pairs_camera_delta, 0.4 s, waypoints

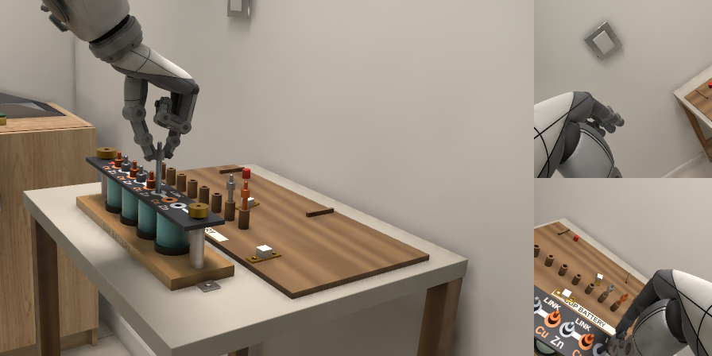R -144 -39 813, -6 95 30, 82 -13 56, 2, tips 16 38 134, 17 63 135, 7 49 68, -11 47 60. L -367 -334 1184, -7 96 28, -81 11 -58, 104, tips 9 10 133, 25 -112 135, 6 -113 135, -11 -113 131. Base. Camera 343, 7 -96 -28

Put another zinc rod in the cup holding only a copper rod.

R: position x=-1 y=+21 z=+6 grip=-2 thumb thumb_x=+1 thumb_y=+14 thumb_z=-5 index index_x=+2 index_y=-13 index_z=-5 middle middle_x=+0 middle_y=+0 middle_z=+0 ring ring_x=+0 ring_y=+0 ring_z=+0 | L: position x=+0 y=+0 z=+0 | base forward=+0 left=+0 turn_left=+0.0
